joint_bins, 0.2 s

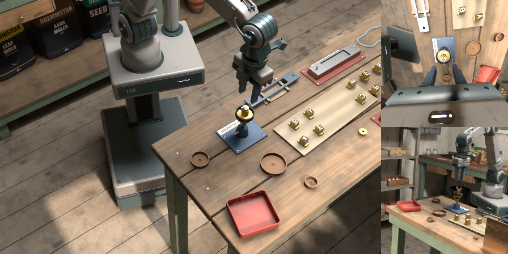R joints -18 20 14 89 -5 71 101, 507 240 1018, 0 -1 -100, 93 37 -1, 40. Torso joints 428. Camera 1253 -135 1890, -60 16 -78, 26 97 0

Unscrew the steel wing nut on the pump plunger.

128 130 128 129 128 125 128 92 128
